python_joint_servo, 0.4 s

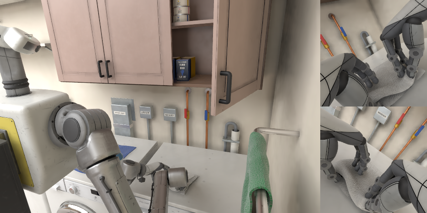R joints -17 34 -10 119 23 -43 14, 470 -365 36, 21 12 -97, 97 13 22, 1, tips 16 39 136, 26 56 136, 7 57 137, -11 51 132. L joints 37 -2 -86 71 -30 -47 97, 495 -285 31, 27 -37 -89, -81 41 -42, 39, tips 14 -23 134, 25 -79 136, 7 -79 135, -11 -80 131. Torso joints 888. Camera -328 -644 754, 87 38 -32, 39 -92 -5
right.servo_j([-0.299, 0.597, -0.180, 2.073, 0.404, -0.751, 0.253])
right.gripper.move(0.001)
right.move_thumb(0.016, 0.039, 0.136)
right.move_index(0.026, 0.056, 0.136)
right.move_middle(0.007, 0.057, 0.137)
right.move_ring(-0.011, 0.051, 0.132)
left.servo_j([0.637, -0.029, -1.496, 1.244, -0.529, -0.824, 1.697])
left.gripper.move(0.039)
left.move_thumb(0.014, -0.023, 0.134)
left.move_index(0.025, -0.079, 0.136)
left.move_middle(0.007, -0.079, 0.135)
left.move_ring(-0.011, -0.080, 0.131)
torso.move(0.888)

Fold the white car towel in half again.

right.servo_j([-0.276, 0.686, -0.170, 2.064, 0.512, -0.734, 0.231])
right.gripper.move(0.000)
right.move_thumb(0.018, 0.056, 0.130)
right.move_index(0.023, 0.046, 0.133)
right.move_middle(0.006, 0.051, 0.134)
right.move_ring(-0.011, 0.052, 0.132)
left.servo_j([0.637, -0.029, -1.496, 1.241, -0.531, -0.821, 1.699])
left.gripper.move(0.042)
left.move_thumb(0.013, -0.020, 0.135)
left.move_index(0.024, -0.079, 0.136)
left.move_middle(0.006, -0.078, 0.135)
left.move_ring(-0.011, -0.079, 0.132)
